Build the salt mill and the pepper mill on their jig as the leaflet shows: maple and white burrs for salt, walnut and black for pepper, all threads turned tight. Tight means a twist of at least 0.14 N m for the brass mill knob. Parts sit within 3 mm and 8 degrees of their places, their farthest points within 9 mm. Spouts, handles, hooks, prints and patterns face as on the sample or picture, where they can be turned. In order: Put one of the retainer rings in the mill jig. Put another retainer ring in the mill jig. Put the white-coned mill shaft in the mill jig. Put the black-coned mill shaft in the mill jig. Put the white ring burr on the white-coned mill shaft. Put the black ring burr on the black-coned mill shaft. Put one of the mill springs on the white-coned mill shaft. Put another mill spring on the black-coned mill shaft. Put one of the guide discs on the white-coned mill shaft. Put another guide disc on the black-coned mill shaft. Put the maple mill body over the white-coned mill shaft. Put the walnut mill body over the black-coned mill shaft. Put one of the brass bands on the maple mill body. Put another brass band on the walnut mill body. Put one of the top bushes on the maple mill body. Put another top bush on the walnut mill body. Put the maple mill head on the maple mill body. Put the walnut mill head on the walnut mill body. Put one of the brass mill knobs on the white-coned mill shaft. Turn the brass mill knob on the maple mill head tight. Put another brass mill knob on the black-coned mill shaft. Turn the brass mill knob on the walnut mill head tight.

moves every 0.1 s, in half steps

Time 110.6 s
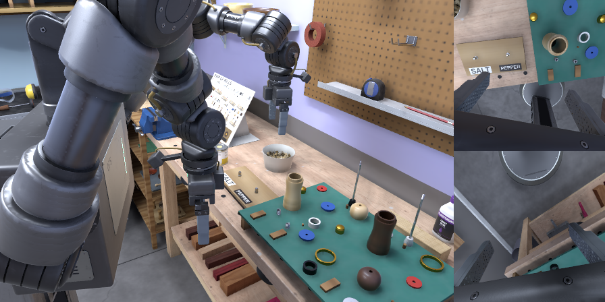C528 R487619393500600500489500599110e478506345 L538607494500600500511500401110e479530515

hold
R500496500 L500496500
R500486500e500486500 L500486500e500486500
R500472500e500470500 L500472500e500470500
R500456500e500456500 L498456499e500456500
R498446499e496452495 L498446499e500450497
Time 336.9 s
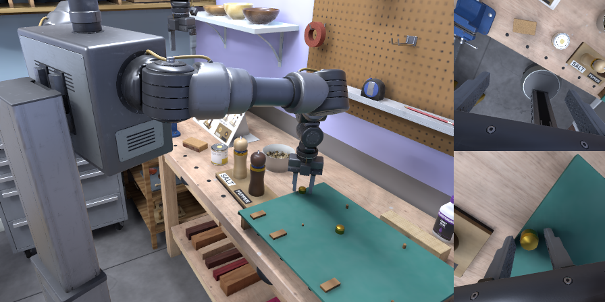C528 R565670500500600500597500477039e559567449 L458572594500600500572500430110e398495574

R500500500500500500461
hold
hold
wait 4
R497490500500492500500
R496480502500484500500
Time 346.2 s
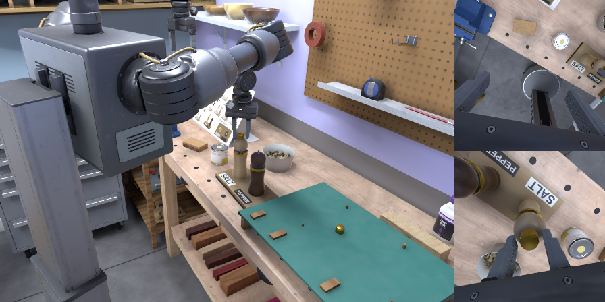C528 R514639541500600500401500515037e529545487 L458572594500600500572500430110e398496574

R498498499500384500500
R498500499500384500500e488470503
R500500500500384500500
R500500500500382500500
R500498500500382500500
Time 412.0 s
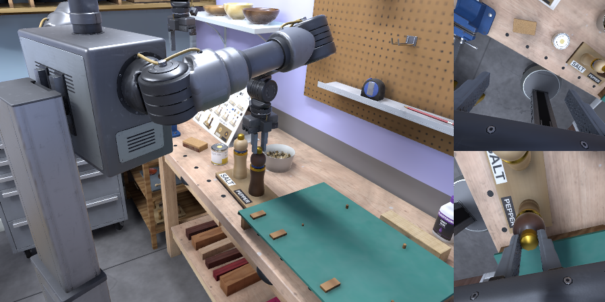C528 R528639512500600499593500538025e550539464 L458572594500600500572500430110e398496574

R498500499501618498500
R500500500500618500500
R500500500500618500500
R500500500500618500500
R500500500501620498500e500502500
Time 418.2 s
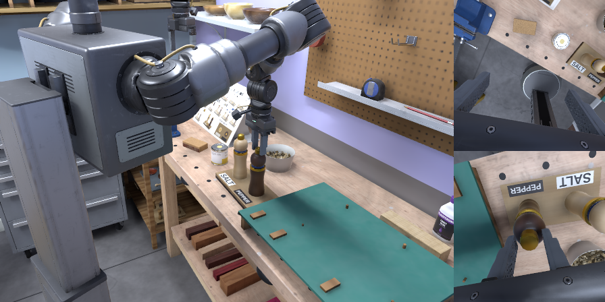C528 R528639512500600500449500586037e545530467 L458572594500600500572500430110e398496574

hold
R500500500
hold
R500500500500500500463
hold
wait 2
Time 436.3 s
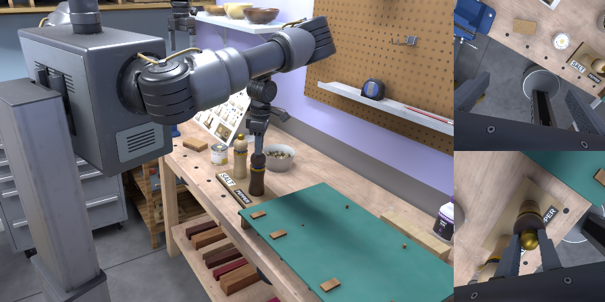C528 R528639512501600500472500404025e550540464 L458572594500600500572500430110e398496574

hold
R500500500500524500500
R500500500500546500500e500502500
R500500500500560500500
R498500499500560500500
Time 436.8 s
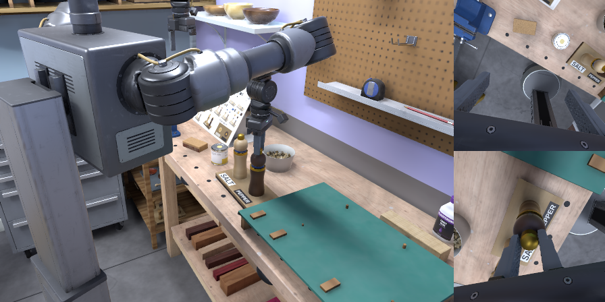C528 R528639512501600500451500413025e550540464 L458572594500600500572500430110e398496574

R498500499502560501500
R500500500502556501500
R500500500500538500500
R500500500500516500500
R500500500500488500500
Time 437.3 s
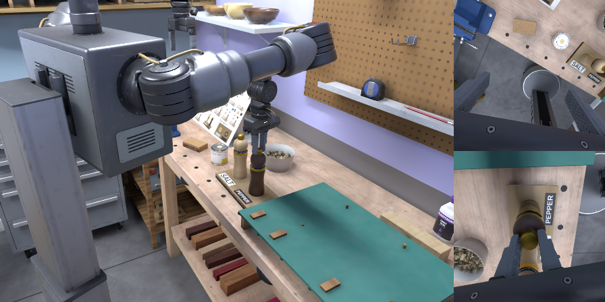C528 R527639512500600500424500435025e551543463 L458572594500600500572500430110e398496574

R500500500500472500500
R500500500500474500500
hold
hold
hold
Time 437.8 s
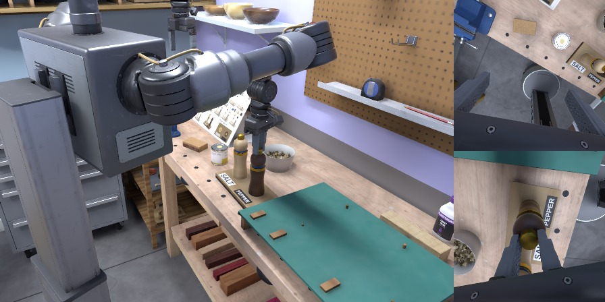C528 R528639512500600500434500425025e551542463 L458572594500600500572500430110e398496574

R500500500500500500518
hold
hold
hold
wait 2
R500486500500500500517
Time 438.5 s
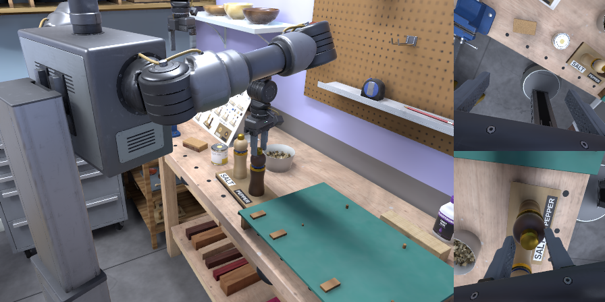C528 R528639512500600500434500425043e551542463 L458572594500600500572500430110e398496574

R500470497
R500444493e501454486
R503428482
R511426458
R517440430
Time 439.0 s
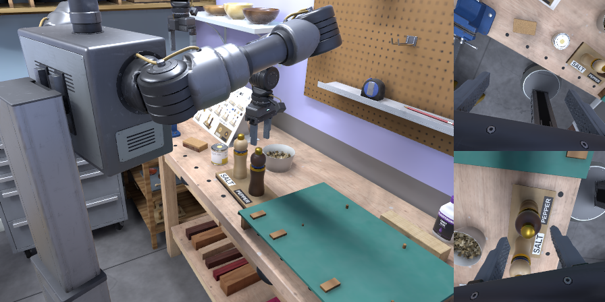C528 R528626509500600500434500425060e552533458 L457572594500600500572500430110e398496574

R525458406
R526472397
R526480397
R524480403e524484403
R519484417e516486418
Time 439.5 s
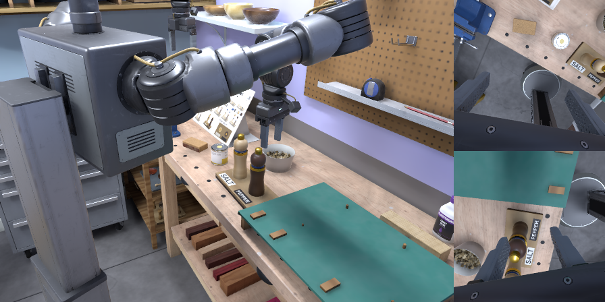C528 R534619486500600500434500425060e560528435 L458572594500600500572500430110e398496574

R515486434
R511490456
R507494473
R504498488
hold
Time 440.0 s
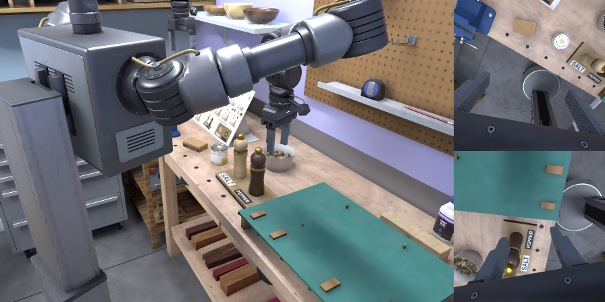C528 R537617475500600500434500425060e562526424 L458572594500600500572500430110e398496574

hold
hold
hold
hold
hold
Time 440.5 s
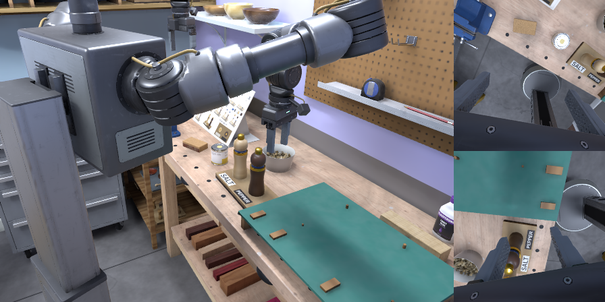C528 R537617475500600500434500425060e562526424 L457572594500600500572500430110e398496574

hold
hold
hold
hold
hold
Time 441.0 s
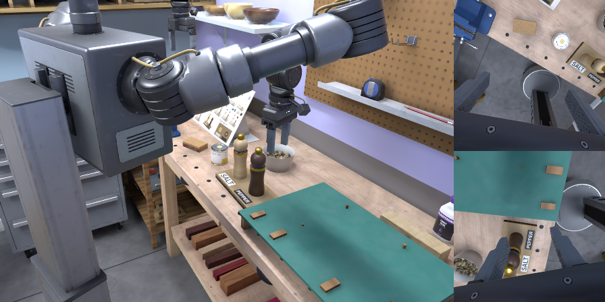C528 R537617475500600500434500425060e562526424 L458572594500600500572500430110e398496574

done
